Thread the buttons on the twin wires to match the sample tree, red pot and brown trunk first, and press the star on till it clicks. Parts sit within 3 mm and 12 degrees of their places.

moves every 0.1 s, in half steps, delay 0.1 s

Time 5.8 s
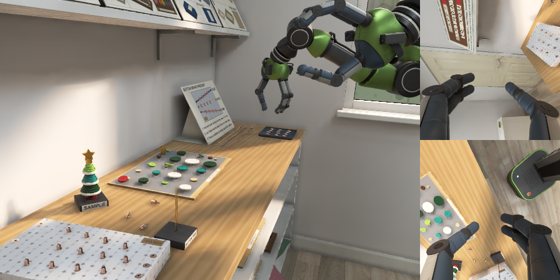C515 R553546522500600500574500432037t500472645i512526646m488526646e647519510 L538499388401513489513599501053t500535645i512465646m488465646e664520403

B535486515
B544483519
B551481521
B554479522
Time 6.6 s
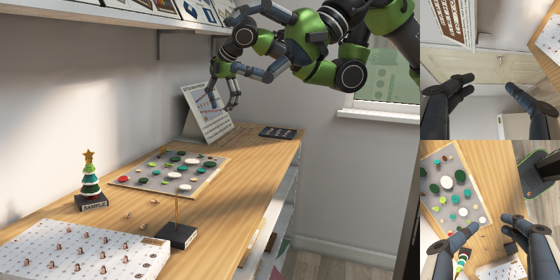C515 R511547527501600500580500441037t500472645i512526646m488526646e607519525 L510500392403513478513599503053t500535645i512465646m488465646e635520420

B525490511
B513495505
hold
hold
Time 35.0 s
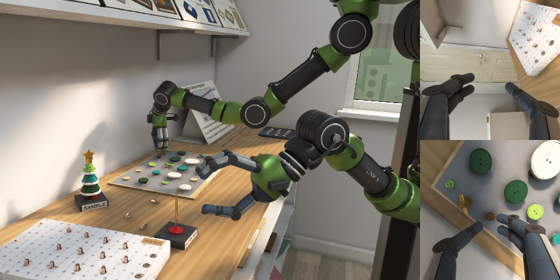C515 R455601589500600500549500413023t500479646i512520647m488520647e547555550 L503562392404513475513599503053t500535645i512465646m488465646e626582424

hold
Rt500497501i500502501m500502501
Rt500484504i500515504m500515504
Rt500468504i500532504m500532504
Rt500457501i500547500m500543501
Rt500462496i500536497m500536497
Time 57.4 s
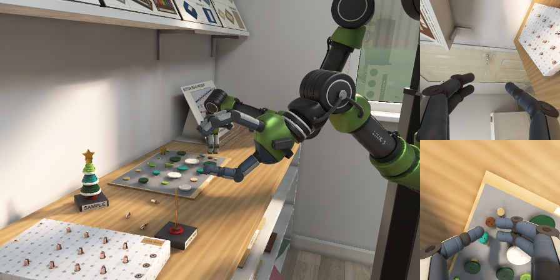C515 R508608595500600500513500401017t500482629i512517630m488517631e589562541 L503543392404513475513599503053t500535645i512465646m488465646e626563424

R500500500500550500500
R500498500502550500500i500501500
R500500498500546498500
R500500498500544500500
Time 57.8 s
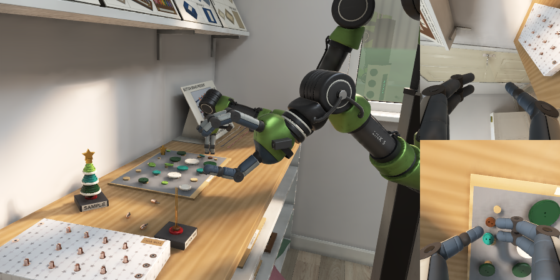C515 R508608595500600500484500401018t500482629i512517630m488517631e585560542 L503543392404513475513599503053t500535645i512465646m488465646e626563424

R502502498500536500500
R500504500500530500500
R502514500
R502524500500510500500
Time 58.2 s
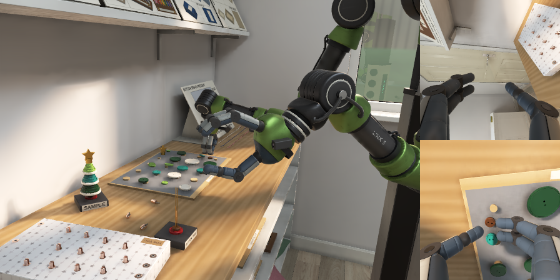C515 R508609595500600500464500407019t500482629i512517630m488517631e581559544 L503543392404513475513599503053t500535645i512465646m488465646e626563424

R502530500
R502526500500502500500
R502518498
hold
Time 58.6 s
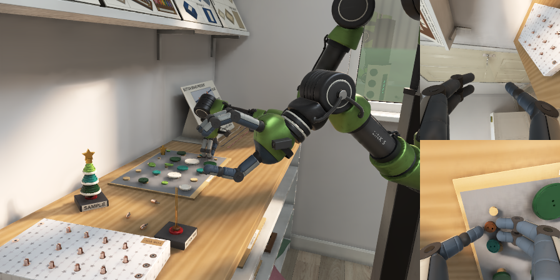C515 R508614595500600500462500407019t500482629i512517630m488517631e581559544 L503543392404513475513599503053t500535645i512465646m488465646e626563424

hold
hold
Rt500505500i500495500m500495500
hold
Ri500495500m500495500
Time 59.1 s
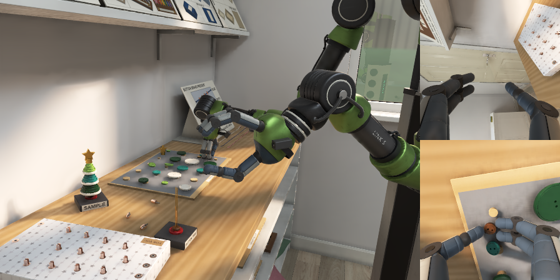C515 R508614595500600500462500407015t500484629i512515630m488515631e581559544 L503543392404513475513599503053t500535645i512465646m488465646e626563424

Rt500500501i500495500m500499500
Rt500501499i500499499m500499499
R502500500t500504498i500498498m500497498
Rt500506497i500497498m500496498
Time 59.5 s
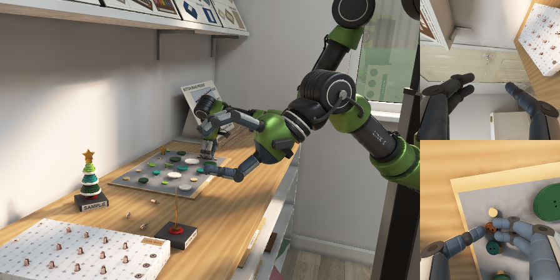C515 R508614594500600500462500407011t500485629i512513631m488514631e581559544 L503543392404513475513599503053t500535645i512465646m488465646e626563424

Rt500504497i500497498
Rt500504498
hold
R502498500t500502500
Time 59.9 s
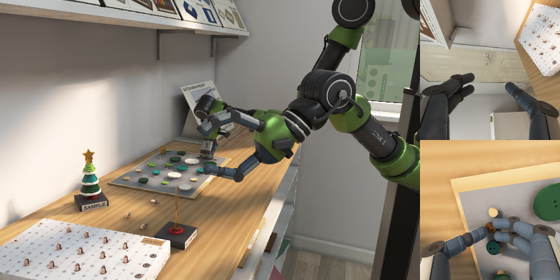C515 R508614595500600500462500407008t500488627i512513630m488513631e581559544 L503543392404513475513599503053t500535645i512465646m488465646e626563424

R502492500
R500482498t500503499i500497499m500496498
R495472482500496500500i500497499
R487464461500490500500t500504498
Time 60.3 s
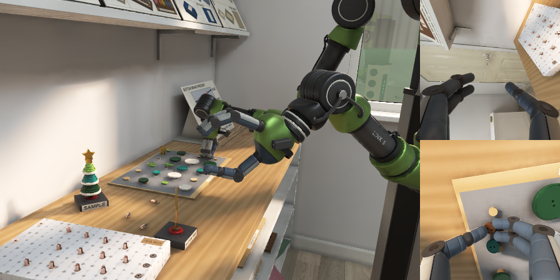C515 R508613594500600500462500407008t500487628i512512630m488513630e581559544 L503543393404513475513599503053t500535645i512465646m488465646e626563424

R476470428500484500500
R466482398500476500500
R460492379500472500500
R456496369500470500500
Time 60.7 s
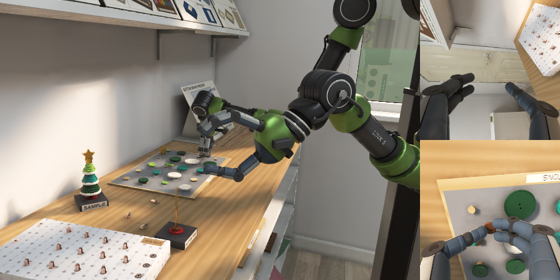C515 R504609583500600500471500404008t500487628i512512630m488513630e581559541 L503543392404513475513599503053t500535645i512465646m488465646e626563424

R455496365500470500500
R455498365500470500500
R456498369498470500500
R459498379498472500500
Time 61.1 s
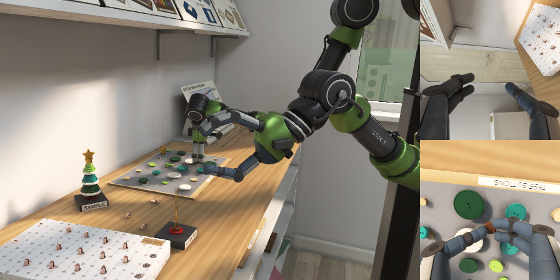C515 R496608561500600501488501401008t500487628i512512630m488513630e580559535 L503543392404513475513599503053t500535645i512465646m488465646e626563424

R466502398498476500500
R476506422498482500500
R486516449498488500500
R492522473
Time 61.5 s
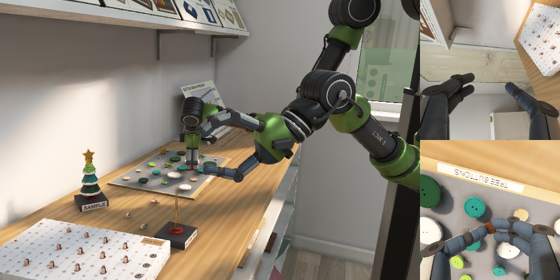C515 R491609545501600501501501400008t500487628i512512630m488513630e577558530 L503543392404513475513599503053t500535645i512465646m488465646e626563424

R497526490
R500524498t500505497
R502518500
hold
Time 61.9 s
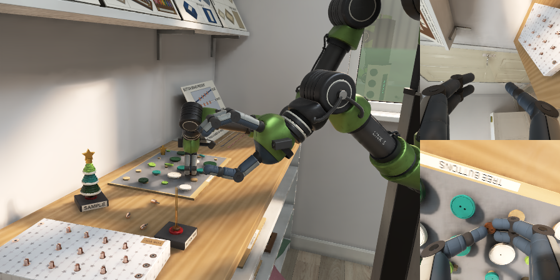C515 R490613543501600500502500400008t500487628i512512630m488513630e576558529 L503543392404513475513599503053t500535645i512465646m488465646e626563424

hold
hold
hold
Rt500503498i500499499m500497499
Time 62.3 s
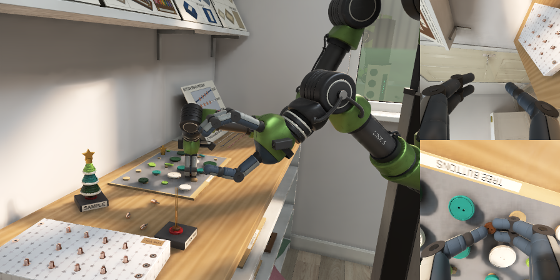C515 R490614543500600500502500400008t500488628i512512630m488513631e576558529 L503543392404513475513599503053t500535645i512465646m488465646e626563424

Rt500502499i500499500m500498499
Rm500498500
Rt500501500i500499500m500499500
Rt500499501i500501500m500501500
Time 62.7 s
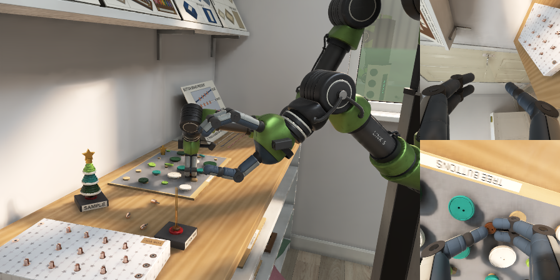C515 R490614543500600500502500400008t500488627i512513631m488513631e576558529 L503543392404513475513599503053t500535645i512465646m488465646e626563424

Rt500497500i500502499m500502499
Rt500496500i500504499m500504499
Rt500495500i500504500m500504500
hold
Rt500498501i500503500m500502500
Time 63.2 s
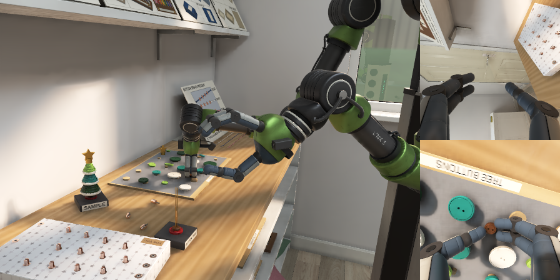C515 R490614543501600500502500400015t500484627i512516630m488516630e576558529 L503543392404513475513599503053t500535645i512465646m488465646e626563424

R502496500
R502488500m500501500
R502478500502498502500
R500476500502488502500t500499501
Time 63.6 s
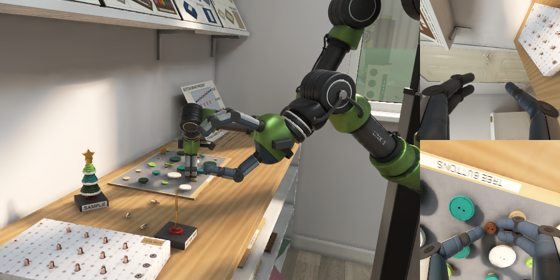C515 R490613543500600500502500400019t500482628i512518630m488518631e577558529 L503543392404513475513599503053t500535645i512465646m488465646e626563424

R500480500500478502500t500498501i500500501
R500486500500466500500
R502492502500460500500
R502496502500456500500
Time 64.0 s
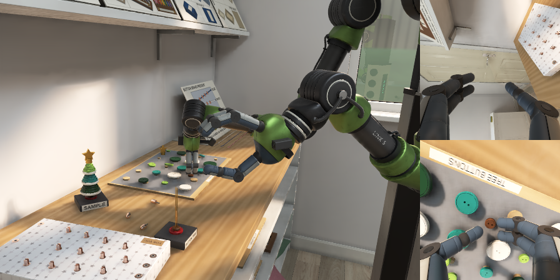C515 R490610543500600500515500401021t500481629i512519631m488518631e578559529 L503543392404513475513599503053t500535645i512465646m488465646e626563424

R502498502500454500500
R500498500500452502500
R502498500500452500500
R502498500500456500500
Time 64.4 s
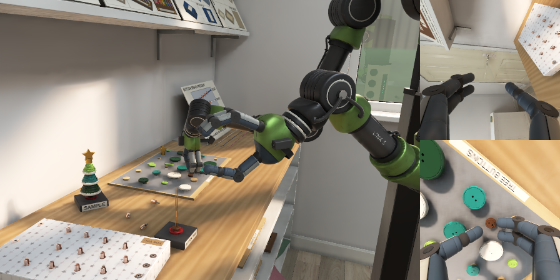C515 R490610543500600500540500408021t500481629i512519631m488518631e582560530 L503543392404513475513599503053t500535645i512465646m488465646e626563424

R502498502500462500500
R502498502500470502500
R502498500500480502500
R502498500500488502500
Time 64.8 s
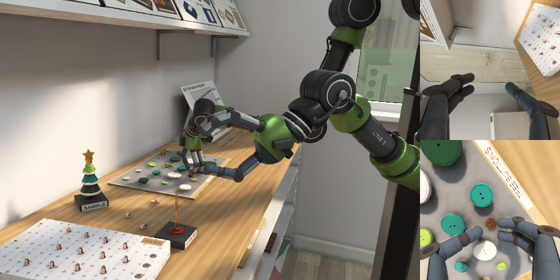C515 R490610543500600500558500419021t500481629i512519631m488518631e586561530 L503543392404513475513599503053t500535645i512465646m488465646e626563424

hold
R502500500500498500500
hold
hold
hold
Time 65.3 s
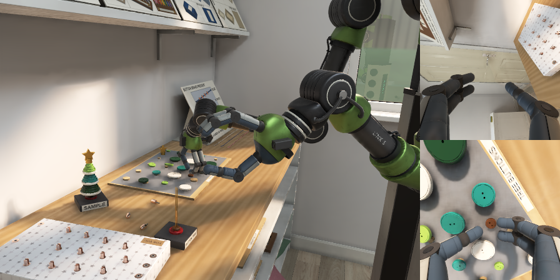C515 R490610543500600500561501421021t500481629i512519631m488518631e587562530 L503543392404513475513599503053t500535645i512465646m488465646e626563424

hold
R502502500
R502506500
R502514500
R500520500
R500520500
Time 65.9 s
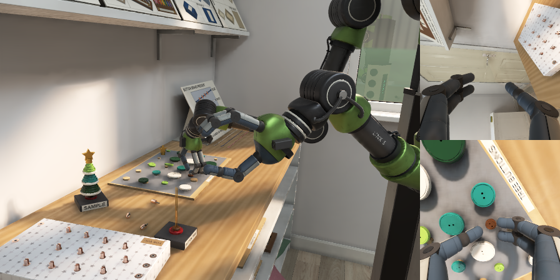C515 R490611543500600500561501421021t500481629i512519631m488518631e587562530 L503543392404513475513599503053t500535645i512465646m488465646e626563424

R500516500
R502508500
hold
hold
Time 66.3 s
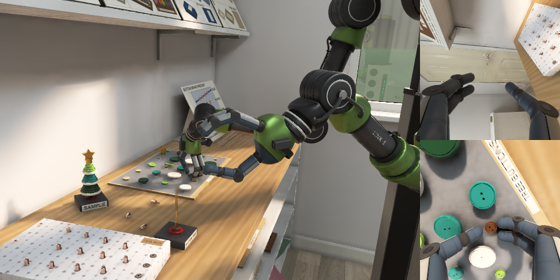C515 R490614543500600500561501421021t500481629i512519631m488518631e587562530 L503543392404513475513599503053t500535645i512465646m488465646e626563424

Rt500505500i500495499m500495500
hold
Ri500495500
Rt500505500i500495500m500495500
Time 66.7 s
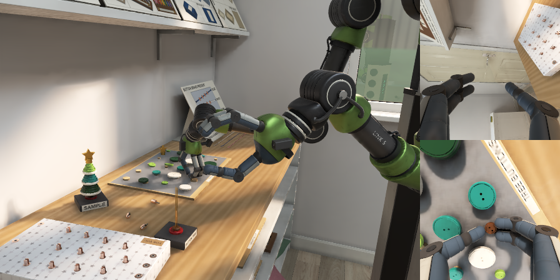C515 R490614543500600500561500421013t500485629i512515630m488514630e587562530 L503543392404513475513599503053t500535645i512465646m488465646e626563424

Rt500500501i500498500m500495500
Rt500501499i500499499m500499499
Rt500503497i500498498m500498498
Rt500505497
Rt500503498
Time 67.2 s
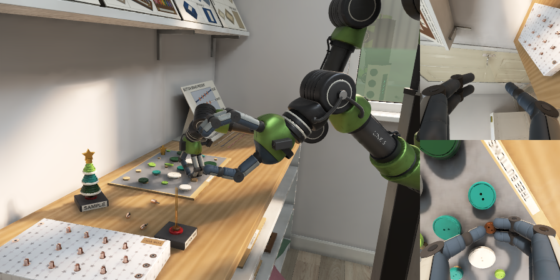C515 R490614543500600500561501421011t500485629i512514630m488513631e587562530 L503543392404513475513599503053t500535645i512465646m488465646e626563424

Rt500502500
Rt500501500i500498499
Rt500502500i500497499m500497499
Rt500503499
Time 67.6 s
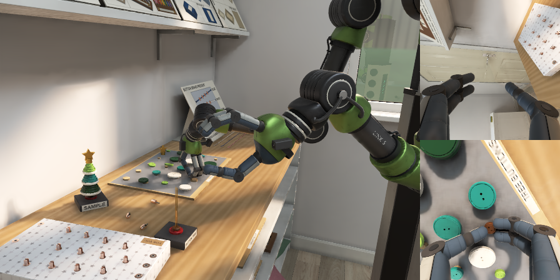C515 R490614543500600501561501421008t500488628i512513630m488513630e587562530 L503543392404513475513599503053t500535645i512465646m488465646e626563424

Rm500496499
R502500500i500496498m500496498
R502490500498500498500t500503499
R502478496
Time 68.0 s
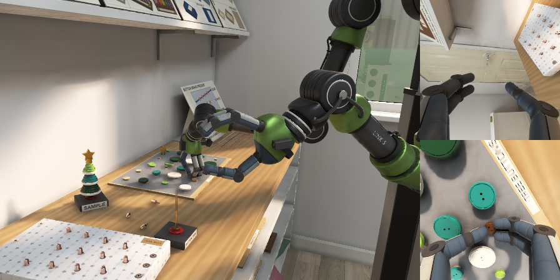C515 R490614543500600501561501421008t500488628i512513630m488513631e587562530 L503543392404513475513599503053t500535645i512465646m488465646e626563424

R498462474
R496450446500502500500
R493446414500502500500
R491448390500504500500t500505497i500497499
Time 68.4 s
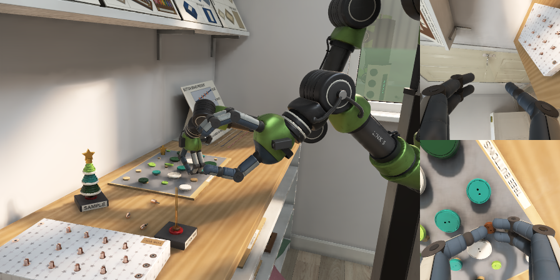C515 R489610540500600500561500421008t500487628i512512630m488512630e586561530 L503543392404513475513599503053t500535645i512465646m488465646e626563424

R490452376
R492454368500504500500
R490454368498504500500
R492454368498504500500
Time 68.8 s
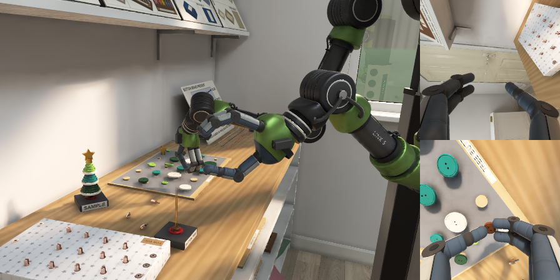C515 R487601519500600500559500419008t500487628i512512630m488512630e580559523 L503543392404513475513599503053t500535645i512465646m488465646e626563424

R492454368498504498500
R492454366500504498500
R492454366500504498500
R490454368500504500500
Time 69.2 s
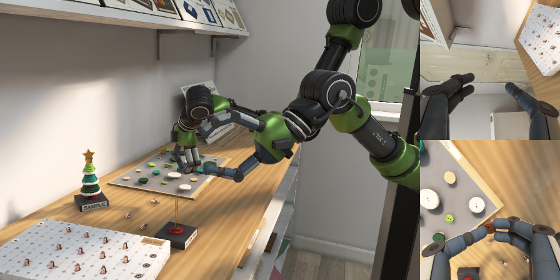C515 R486594500500600500557500418008t500487628i512512630m488512630e575556516 L503543392404513475513599503053t500535645i512465646m488465646e626563424

R490454368498504500500
R492454368498504500500
R492454368 L502498502
R492454368500504500500
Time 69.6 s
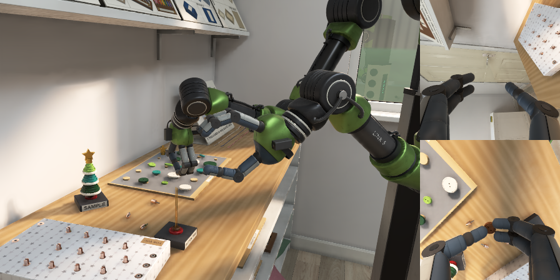C515 R484587478500600500556500417008t500487628i512512630m488512630e567550506 L503543392404513475513599503053t500535645i512465646m488465646e626563424

R492454368
R492456370498504500500
R493468378498504500500
R493482390
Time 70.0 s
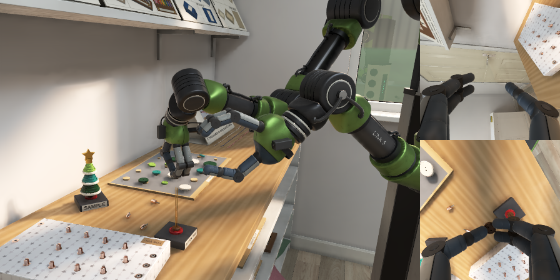C515 R482580457501600500554500416008t500487628i512512630m488512630e560540493 L503543392404513475513599503053t500535645i512465646m488465646e626563424

R495498416
R498506444
R500508472
hold
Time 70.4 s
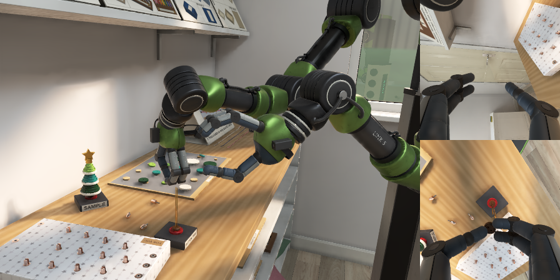C515 R481579441501600500553499415008t500487628i512512630m488512630e555529482 L503543392404513475513599503053t500535645i512465646m488465646e626563424

hold
hold
hold
R502498502m500497499
hold
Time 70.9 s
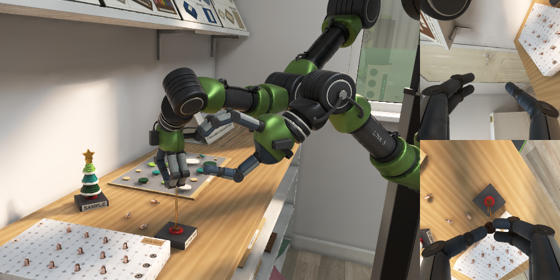C515 R481580440501600499553499415008t500487628i512512630m488512630e555529482 L503543392404513475513599503053t500535645i512465646m488465646e626563424

hold
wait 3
R502498504
hold
hold
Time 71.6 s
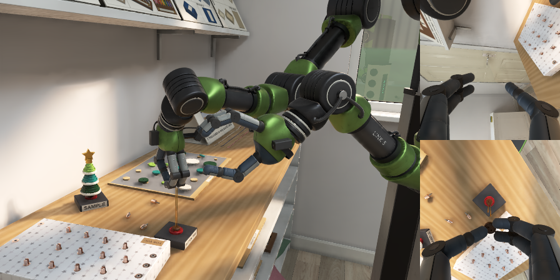C515 R481580440501600499553499415008t500488628i512513630m488513631e555529482 L503543392404513475513599503053t500535645i512465646m488465646e626563424

R500498504
hold
hold
R502498502
hold
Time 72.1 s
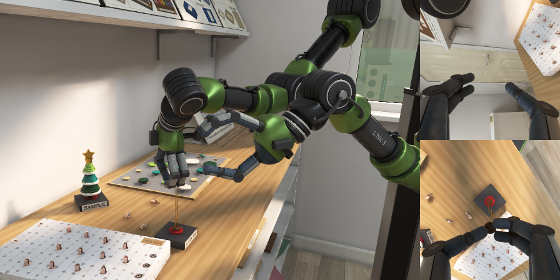C515 R481580440501600499553499415008t500488628i512513630m488513631e555529482 L503543392404513475513599503053t500535645i512465646m488465646e626563424

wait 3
R504498504
R506498504502502502500t500506496i500497499m500497499
R510498505
R513498507502502502500
R515498509502502502500
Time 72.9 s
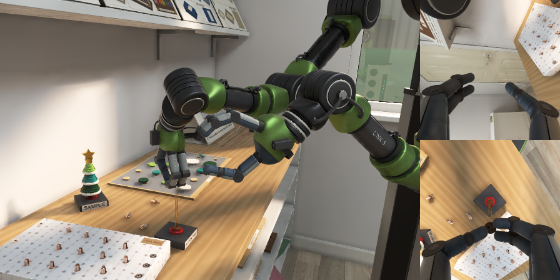C515 R482580440500600500552500415008t500488627i512513631m488513631e556529482 L503543392404513475513599503053t500535645i512465646m488465646e626563424

R515500509
R515498507504502502500
R515498507
R515500507t500504498m500496498
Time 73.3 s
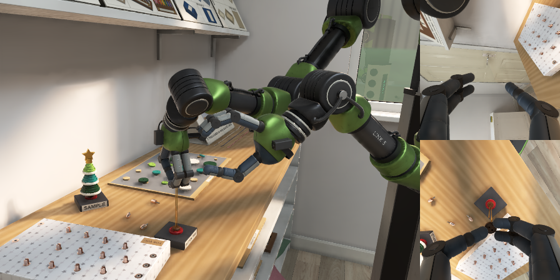C515 R484580441499600501551502414008t500488627i512513631m488513631e557532483 L503543392404513475513599503053t500535645i512465646m488465646e626563424

R513504507502502500500
R510508505
R506510504
R504512502
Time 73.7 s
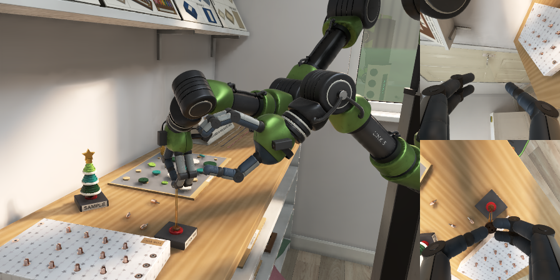C515 R485580442499600503551503414008t500488627i512513631m488513631e559533483 L503543392404513475513599503053t500535645i512465646m488465646e626563424

R502512502
R502512502
R504512502
R504508502t500503499
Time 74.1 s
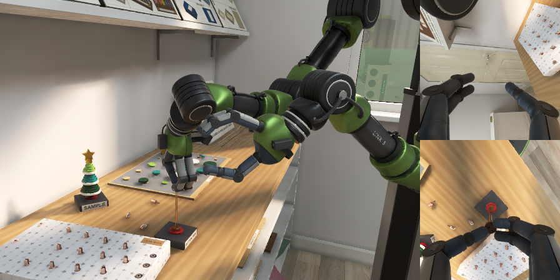C515 R485583442499600503550503414008t500488627i512513631m488513631e559533483 L503543392404513475513599503053t500535645i512465646m488465646e626563424

Ri500497498m500497498
hold
Ri500497498m500497498
Rt500505497
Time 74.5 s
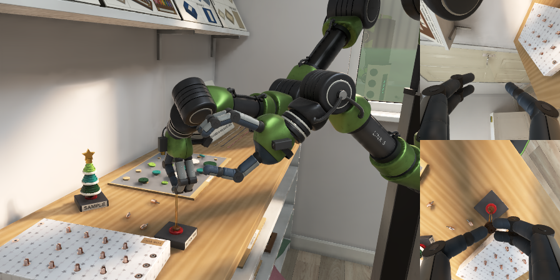C515 R485584442499600503550503414008t500488628i512512631m488513631e559533483 L503543392404513475513599503053t500535645i512465646m488465646e626563424

hold
R502500502m500496498
R502504502
R502512502
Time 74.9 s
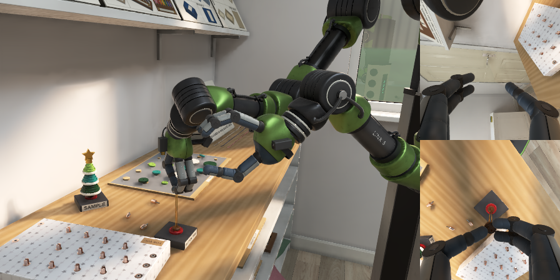C515 R485584442499600503550503414008t500488628i512513631m488513631e559533483 L503543392404513475513599503053t500535645i512465646m488465646e626563424

R502528502
R502542502
R502554502
R502562502
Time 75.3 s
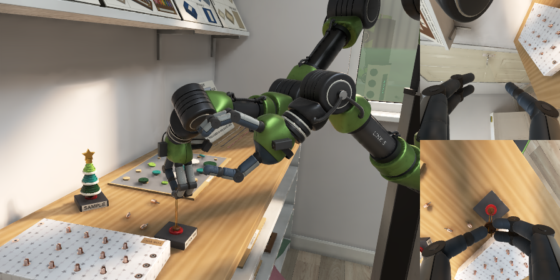C515 R485588442499600503550503414008t500488628i512513631m488513631e559533483 L503543392404513475513599503053t500535645i512465646m488465646e626563424

R502564502500500502500
R502558502
R502546502
R502532502
